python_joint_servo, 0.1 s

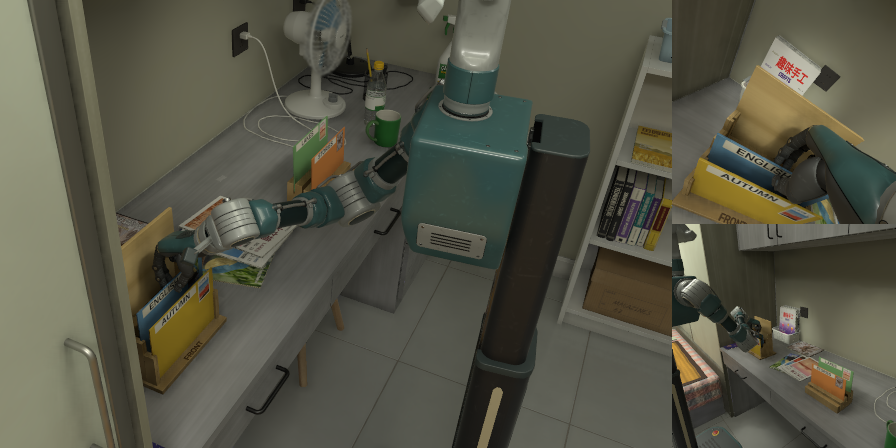R joints 35 10 -59 100 -7 -91 70, 541 68 925, 16 4 -99, 97 -20 15, 12, tips 15 33 125, 24 60 126, 6 60 125, -10 42 63, -21 39 57. Torso joints 786. Base. Camera -4 965 1808, 20 -79 -58, -96 -28 6
arm.servo_j([0.607, 0.176, -1.027, 1.752, -0.121, -1.580, 1.230])
arm.gripper.move(0.012)
arm.move_thumb(0.015, 0.033, 0.125)
arm.move_index(0.024, 0.060, 0.126)
arm.move_middle(0.006, 0.060, 0.125)
arm.move_ring(-0.010, 0.042, 0.063)
arm.move_little(-0.021, 0.039, 0.057)
torso.move(0.786)
base.move(0.000, 0.000, 0.000)

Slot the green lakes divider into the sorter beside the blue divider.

arm.servo_j([0.633, 0.177, -0.997, 1.812, -0.094, -1.649, 1.193])
arm.move_thumb(0.015, 0.032, 0.125)
arm.move_middle(0.006, 0.061, 0.125)
arm.move_ring(-0.010, 0.040, 0.065)
arm.move_little(-0.021, 0.039, 0.058)
